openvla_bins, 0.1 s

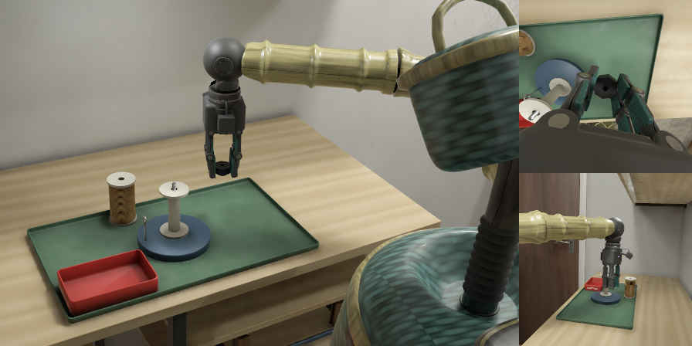R -77 -17 1396, -5 87 49, 99 -4 17, 32. Camera 805, 6 -87 -49

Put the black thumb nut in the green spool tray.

127 142 136 127 151 141 51
